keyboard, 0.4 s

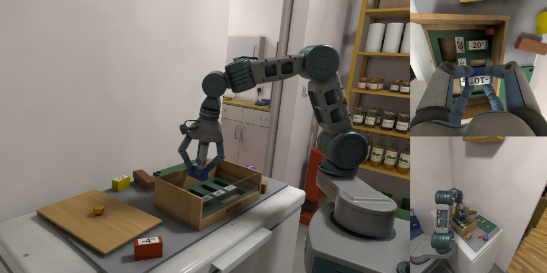R 2 327 897, -12 99 10, -3 -10 99, 36, tips 0 -28 157, 29 0 157, 0 27 157, -28 0 157. Base. Camera 465, 2 25 97, 100 -6 0

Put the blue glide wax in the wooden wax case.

> a3 f32 w1 l1 x15
